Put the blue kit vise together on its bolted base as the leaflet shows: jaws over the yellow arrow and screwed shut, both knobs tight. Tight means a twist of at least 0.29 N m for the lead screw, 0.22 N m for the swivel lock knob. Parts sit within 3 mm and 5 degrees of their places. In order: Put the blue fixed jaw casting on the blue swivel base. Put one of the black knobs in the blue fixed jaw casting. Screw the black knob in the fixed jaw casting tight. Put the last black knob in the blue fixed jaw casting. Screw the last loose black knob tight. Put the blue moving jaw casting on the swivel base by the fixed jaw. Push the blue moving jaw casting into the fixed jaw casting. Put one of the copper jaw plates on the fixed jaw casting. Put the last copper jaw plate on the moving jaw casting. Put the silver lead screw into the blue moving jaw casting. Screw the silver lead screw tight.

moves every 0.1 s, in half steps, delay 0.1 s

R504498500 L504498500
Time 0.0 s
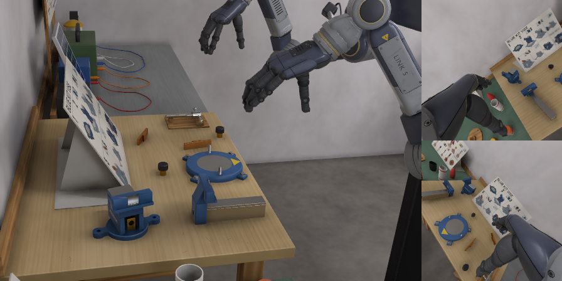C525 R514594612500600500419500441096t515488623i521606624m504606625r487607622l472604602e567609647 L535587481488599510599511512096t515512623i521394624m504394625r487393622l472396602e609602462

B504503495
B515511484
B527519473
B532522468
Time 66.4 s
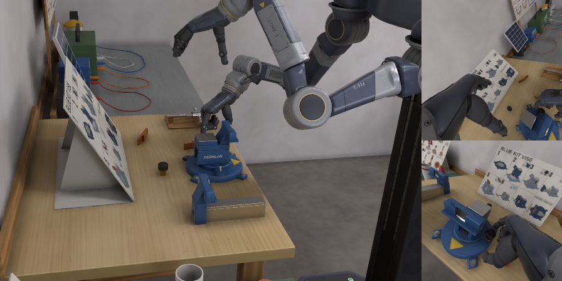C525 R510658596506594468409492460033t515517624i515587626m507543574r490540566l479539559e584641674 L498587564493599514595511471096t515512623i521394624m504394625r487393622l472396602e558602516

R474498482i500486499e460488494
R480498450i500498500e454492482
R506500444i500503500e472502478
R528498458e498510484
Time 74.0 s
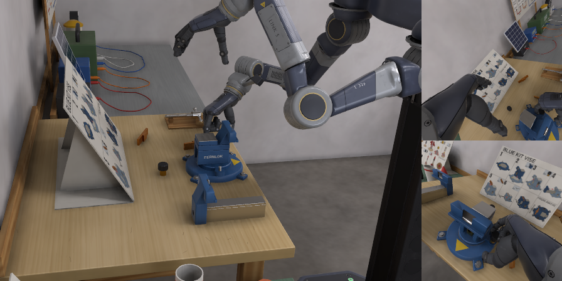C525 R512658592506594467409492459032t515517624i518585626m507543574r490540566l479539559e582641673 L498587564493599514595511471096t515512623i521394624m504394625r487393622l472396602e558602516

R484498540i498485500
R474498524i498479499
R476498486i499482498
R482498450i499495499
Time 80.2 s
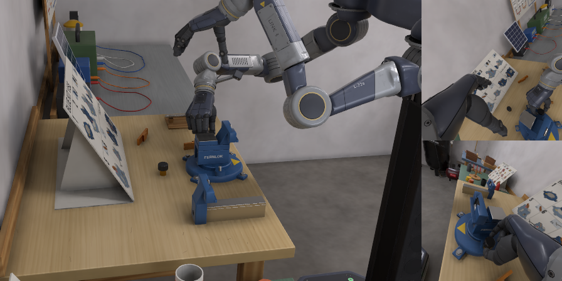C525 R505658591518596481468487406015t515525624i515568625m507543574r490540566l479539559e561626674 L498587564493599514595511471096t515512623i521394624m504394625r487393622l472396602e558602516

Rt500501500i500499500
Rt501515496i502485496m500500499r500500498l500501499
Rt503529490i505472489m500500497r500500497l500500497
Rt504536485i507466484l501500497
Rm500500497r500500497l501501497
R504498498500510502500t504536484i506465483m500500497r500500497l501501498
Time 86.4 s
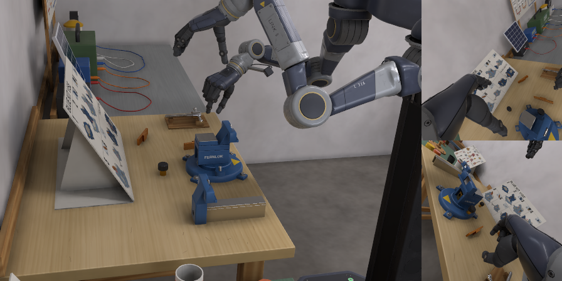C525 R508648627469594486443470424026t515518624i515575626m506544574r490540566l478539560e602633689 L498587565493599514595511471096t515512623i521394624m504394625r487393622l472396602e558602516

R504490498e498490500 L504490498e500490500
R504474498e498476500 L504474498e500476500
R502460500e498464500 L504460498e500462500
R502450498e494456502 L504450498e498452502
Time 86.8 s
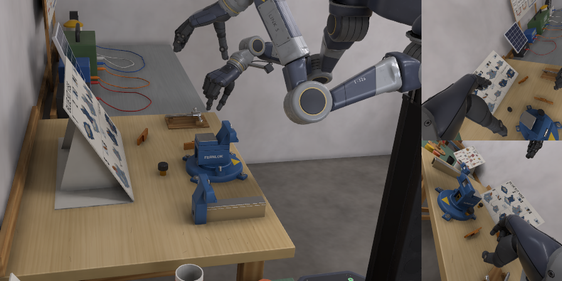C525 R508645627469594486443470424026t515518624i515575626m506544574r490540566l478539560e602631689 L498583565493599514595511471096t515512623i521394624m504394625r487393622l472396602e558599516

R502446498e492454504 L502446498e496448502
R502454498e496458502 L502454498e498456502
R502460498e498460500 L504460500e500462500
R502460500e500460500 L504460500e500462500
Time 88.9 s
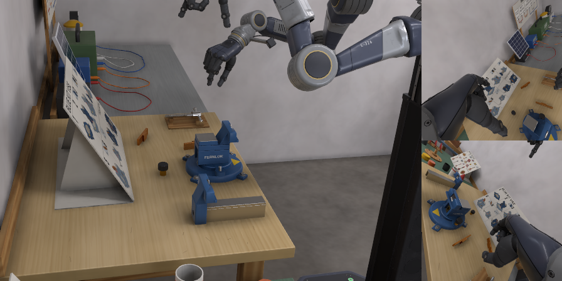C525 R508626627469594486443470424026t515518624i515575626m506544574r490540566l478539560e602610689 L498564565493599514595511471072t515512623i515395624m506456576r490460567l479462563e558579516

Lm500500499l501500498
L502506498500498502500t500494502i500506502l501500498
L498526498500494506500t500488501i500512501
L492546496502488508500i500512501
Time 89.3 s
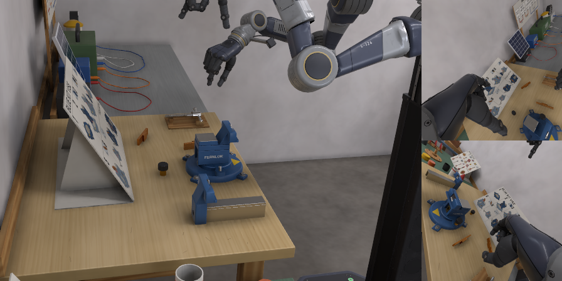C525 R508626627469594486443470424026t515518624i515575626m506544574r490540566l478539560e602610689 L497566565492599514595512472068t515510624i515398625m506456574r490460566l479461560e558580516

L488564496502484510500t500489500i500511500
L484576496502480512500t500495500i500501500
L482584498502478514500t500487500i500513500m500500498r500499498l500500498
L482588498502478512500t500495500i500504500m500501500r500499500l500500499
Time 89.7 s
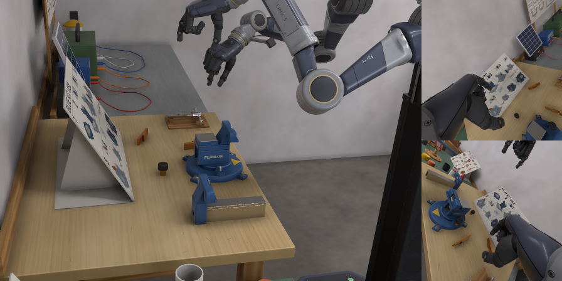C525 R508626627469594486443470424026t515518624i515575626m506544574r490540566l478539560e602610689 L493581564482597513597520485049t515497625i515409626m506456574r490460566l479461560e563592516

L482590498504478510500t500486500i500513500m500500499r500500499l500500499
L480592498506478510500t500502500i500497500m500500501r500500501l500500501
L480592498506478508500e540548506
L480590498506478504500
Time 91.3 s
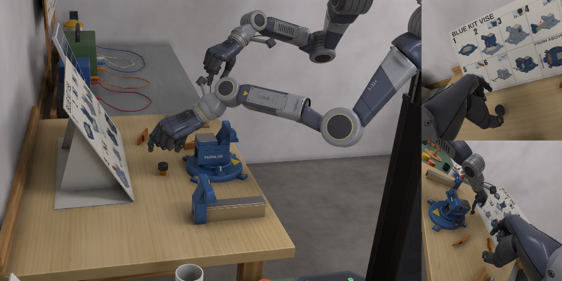C525 R508626627469594486443470424026t515518624i515575626m506544574r490540566l478539560e602610689 L474654563470593519587519545042t515493625i515414626m506456574r490460566l478461560e582617526

L500512498
hold
hold
L502498498
hold
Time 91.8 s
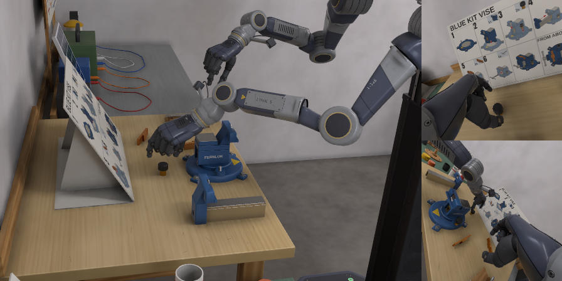C525 R508626627469594486443470424026t515518624i515575626m506544574r490540566l478539560e602610689 L473656563470593519586518547042t515493625i515414626m506456574r490460566l478461560e582617527

L502502498t500496500i500503500
L504514498
L504526498t500496500i500503500
L504528498t500496500i500504500
L504524500i500504500
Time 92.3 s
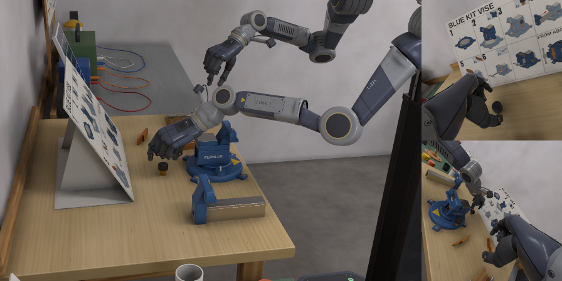C525 R508626627469594486443470424026t515518624i515575626m506544574r490540566l478539560e602610689 L473660563470593519586518547038t515489625i515417626m506456574r490460566l478461560e582617528

L502518500t500497500i500504500
L502514498t500497500i500505500
Lt500496500i500505500
Lt500496500i500506500
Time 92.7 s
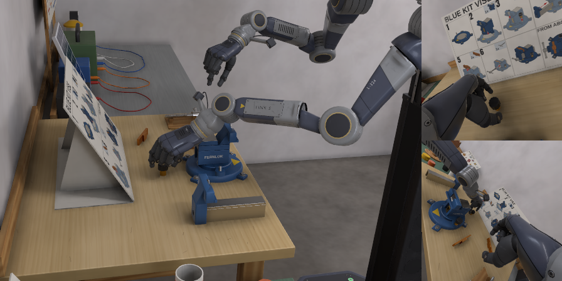C525 R508626627469594486443470424026t515518624i515575626m506544574r490540566l478539560e602610689 L474664563470593519586518547032t515485625i515422626m506456574r490460566l478461560e582618529

L502498498t500496500i500506500
L502500498t500496500i500506500
Lt500496500i500507500
Lt500495500i500507500
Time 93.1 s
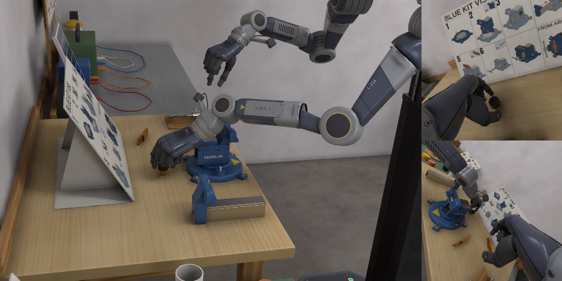C525 R508626627469594486443470424026t515518624i515575626m506544574r490540566l478539560e602610689 L474665563470593519586518547023t515481625i515429626m506456574r490460566l478461560e582618529

L502500498t500495500i500507500
Lt500495500i500507500
Lt500495500
Lt500495499i501507498r500500499
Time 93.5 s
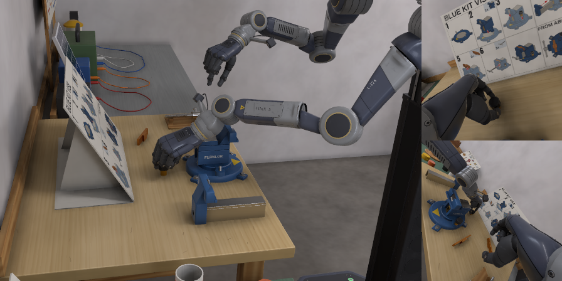C525 R508626627469594486443470424026t515518624i515575626m506544574r490540566l478539560e602610689 L474665563470593519586518547015t515476625i515436626m506456574r490460566l478461560e582618529

Lt501490497i502512496m500500497r500500497l501500498
Lt501485496i503516494
Lt501484496i502514495m500500497r500500497l501500497
Lt501483496i502514495m500500497r500500497
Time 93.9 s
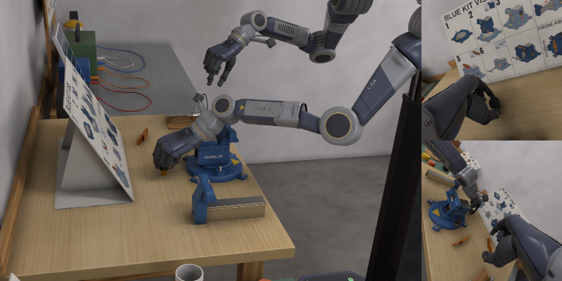C525 R508626627469594486443470424026t515518624i515575626m506544574r490540566l478539560e602610689 L474665563470593519586518547014t515476624i516438626m506456572r490460564l479461558e582618529

Lm500500497l501500497
Lm500500497r500500497
L504496498
Lt501484496m500500497r500499497l500500498
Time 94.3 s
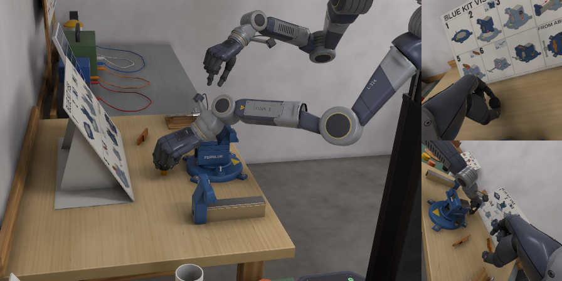C525 R508626627469594486443470424026t515518624i515575626m506544574r490540566l478539560e602610689 L474665563470593519586518547014t515476624i516438625m506456569r490460561l479461555e582618529

hold
hold
L504476500m500500497r500499498l500499498
L504452498
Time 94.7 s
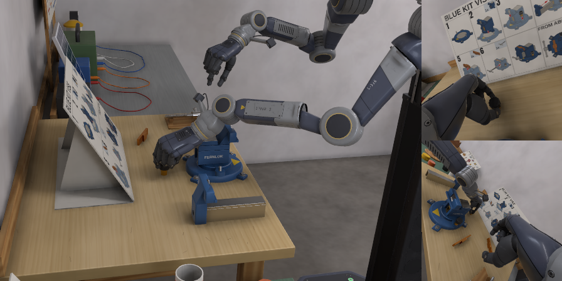C525 R508626627469594486443470424026t515518624i515575626m506544574r490540566l478539560e602610689 L474665563470593519586518547014t515476624i516438625m506456566r490459558l479460553e583618528

L510436496500502500500
L520426496500506502500t502484496m500499499r499499499l500499499
L532420494500510502500e514508474
L542418492500514502500
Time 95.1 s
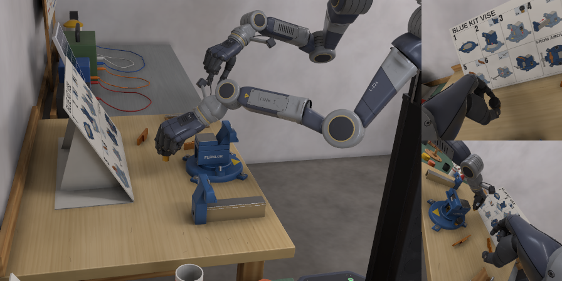C525 R508626627469594486443470424026t515518624i515575626m506544574r490540566l478539560e602610689 L476652562470593520587519545014t515476624i516438625m506456563r490458557l479459552e584619526

L552420490498520502500
L562430490498522504500
L574452489500526506500
L584476487500530504500
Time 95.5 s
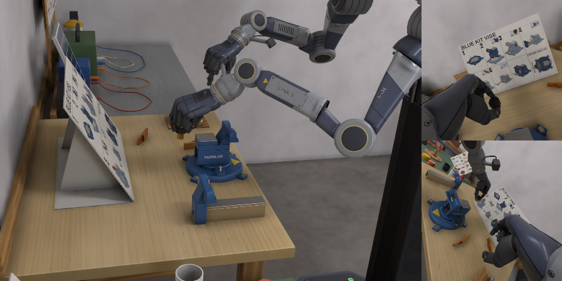C525 R508626627469594486443470424026t515518624i515575626m506544574r490540566l478539560e602610689 L487635561470593523592521533014t515476624i516438625m506455563r490458556l478459551e591622521

L584500487498530504500
L578520489498528506500
L566534491500524506500
L554540490500520506500
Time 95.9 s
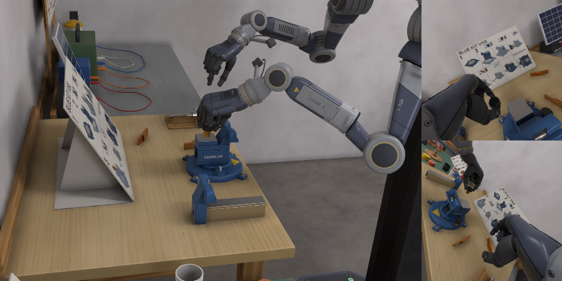C525 R508626627469594486443470424026t515518624i515575626m506544574r490540566l478539560e602610689 L505634559472592528596526512014t515476624i516438625m506455563r490458556l478459551e609630520

L540546494500514508500
L528546496500508510500
L518544496500506510500
L512540498500502510500
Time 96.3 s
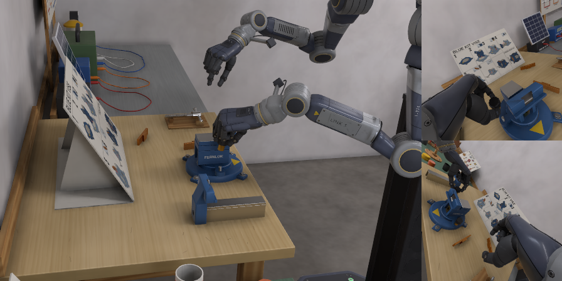C525 R508626627469594486443470424026t515518624i515575626m506544574r490540566l478539560e602610689 L513643558469590531595532501014t515476624i516438625m506455563r490458556l478459551e626633526

L508534498500500508500
L506526498500500506500
L504514498
hold
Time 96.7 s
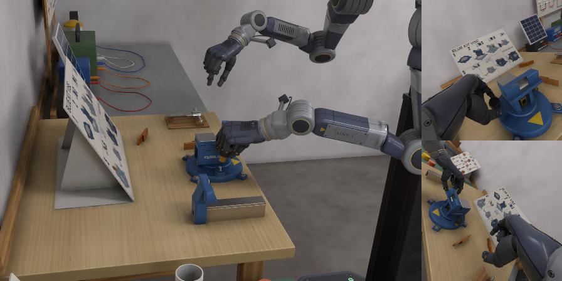C525 R508626627469594486443470424026t515518624i515575626m506544574r490540566l478539560e602610689 L515651557464588532593538500014t515476624i516438625m506455563r490458556l478459551e633633531

hold
hold
L504508500502500506500
L504516500502502510500
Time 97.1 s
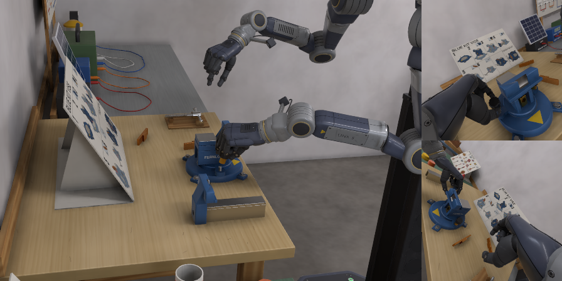C525 R508626627469594486443470424026t515518624i515575626m506544574r490540566l478539560e602610689 L515652557463588532592538500014t515476624i516438625m506455563r490458556l478459551e633633532

L504516498
L502512498
L496506498
L492502500500500498500
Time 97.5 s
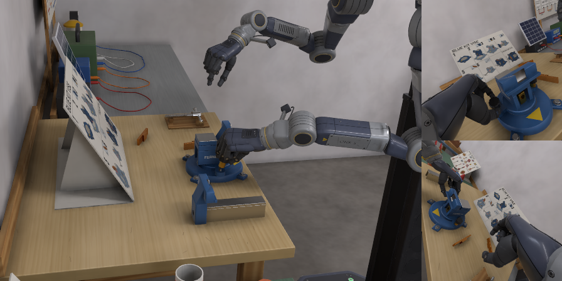C525 R508626627469594486443470424026t515518624i515575626m506544574r490540566l478539560e602610689 L515655557461586532591542500014t516476624i516438625m506455563r490458556l478459551e635633533

L488502500500500486500
L486498500498500474500
L486498498498500468500
L488500498498500468500e432490451
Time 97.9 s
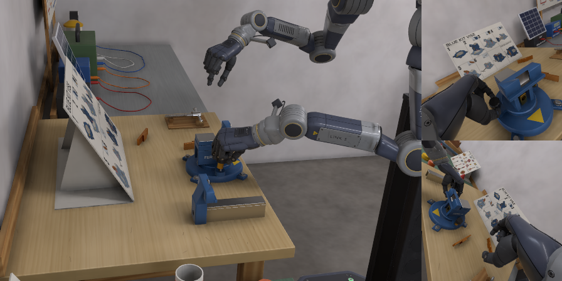C525 R508626627469594486443470424026t515518624i515575626m506544574r490540566l478539560e602610689 L512656558473591532596529499014t516476624i516438625m506455563r490458556l478459551e628633528

L496502500498500480500
L502504498500502494500
L504506500500516500500
L502504500500528500500
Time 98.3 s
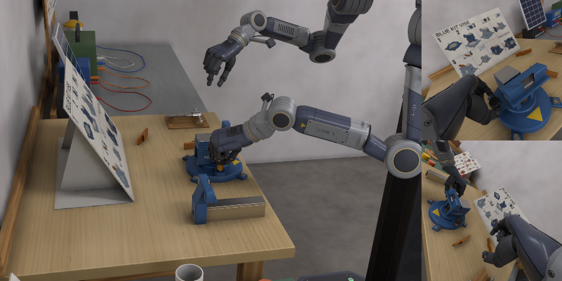C525 R508626627469594486443470424026t515518624i515575626m506544574r490540566l478539560e602610689 L512657557485594532599517497014t516475624i516438625m506455563r490458556l478459551e619632522

L500502500500534500500
L500502500500534500500
L502502500500522500500
hold
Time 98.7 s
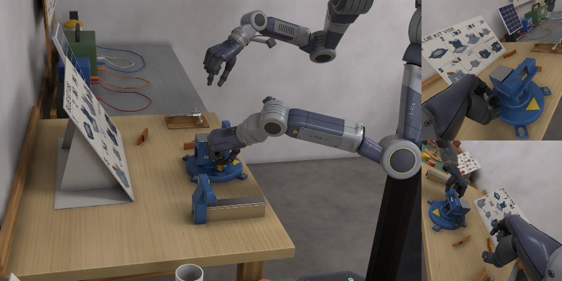C525 R508626627469594486443470424026t515518624i515575626m506544574r490540566l478539560e602610689 L512657557493594534595517474014t517475624i516438625m506455563r490458556l478459551e614630517

hold
L504500500t500488497i501511497
Lt500496499i500504499
L502498500t500501500i500499500
L502498498t500503500i500498500
L506498492500490498500t500503500i500497500
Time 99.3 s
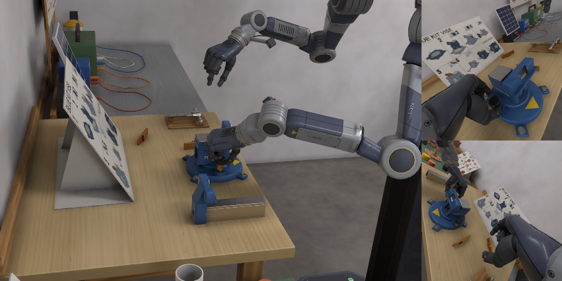C525 R508626627469594486443470424026t515518624i515575626m506544574r490540566l478539560e602610689 L512657558494594534595516472016t517476624i515436626m506455563r490458556l478459551e614630516

L510498486500478494500t500504500i500496500
L512500482500474494500t499507500i500488499m500501505r500500503l500500503
L512500482500474494500t498504500i500488499m500501506r500501504l500501503
L510498482500474494500i500492499m500500506r500500505l501502506
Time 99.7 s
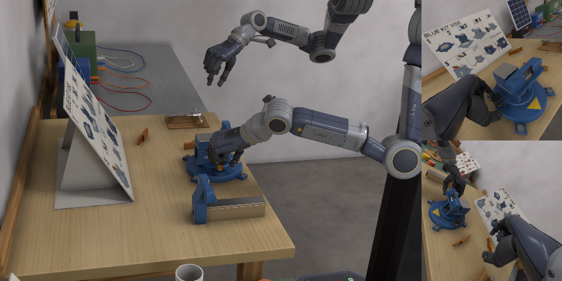C525 R508626627469594486443470424026t515518624i515575626m506544574r490540566l478539560e602610689 L513657555492594533598513488026t517482624i515427625m506456565r490458558l478459553e617631519

L510498486500476494500i500499500m500500506r500500504
L520500500500486496500m500500505r500500504l500500503
L526500514498496498500m500501504r500500502l500500502
L522500522r500500502l500500502
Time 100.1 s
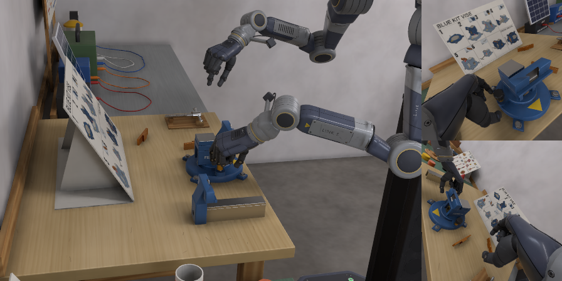C525 R508626627469594486443470424026t515518624i515575626m506544574r490540566l478539560e602610689 L517657553491594532600509502028t515483624i515423625m506456573r490458563l478460558e621632522

L516498528500500500500m500500501
L518500534i501505500r500501501
L518500540r500501501
L506500542i504515500
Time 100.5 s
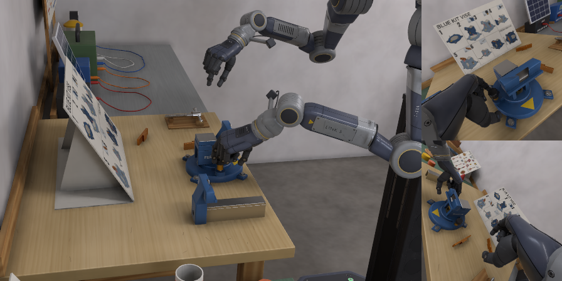C525 R508626627469594486443470423026t515518624i515575626m506544574r490540566l478539560e602610689 L519657557490595531600509504034t515483624i512411625m506456574r490459565l478461559e623633524

L490500536i505520500r500501501
L472498498i503519499
L464498462i500503500
L482500446i499496500
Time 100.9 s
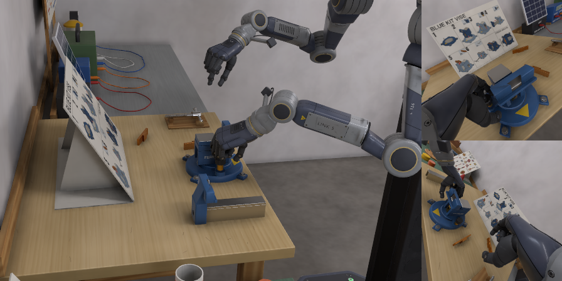C525 R509625628469594486443470424026t515518624i515575626m506544574r490540566l478539560e602610689 L515657561491595531600509502025t515483624i517430625m506456574r490460566l478461559e618632522

L508500446i498494501
L528498478
L532498510
L524500524
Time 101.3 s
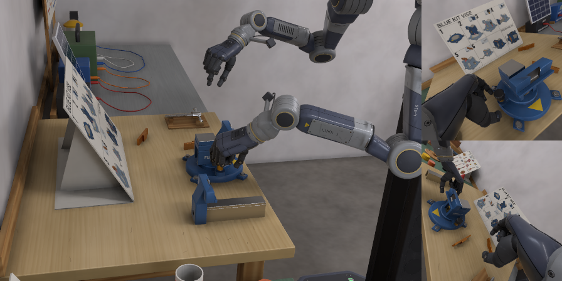C525 R508626627469594486443470424026t515518624i515575626m506544574r490540566l478539560e602610689 L517657553491594532600509502028t515482624i515424626m506456574r490460566l478461559e621632522

L514500528
L516500536i502504499
L518500542i503508499
L506500542i504514500
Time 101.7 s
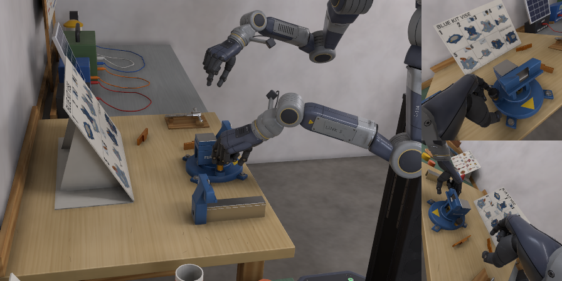C525 R508626627470594486443470423026t515518624i515575626m506544574r490540566l478539560e602610689 L519657557490595531600509503034t515482624i512411625m506456574r490460566l478461559e623633525

L490498534i505520500
L472498498i503519499e458492472
L462500464i500504500
L482500446i499496500
